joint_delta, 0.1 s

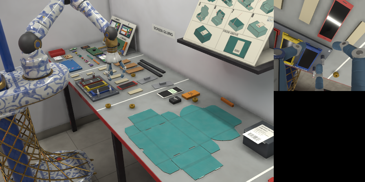R joints -33 54 -57 115 61 50 32, 462 -79 91, -3 0 -100, -2 -100 0, 68, tips 0 -42 146, 37 21 146, -36 21 147. Torso joints 558. Base. Camera -137 -1538 808, 40 79 -47, 87 -48 -7

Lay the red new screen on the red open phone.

R494542473453525541738501t500500500i500501500m500500500 B500500500
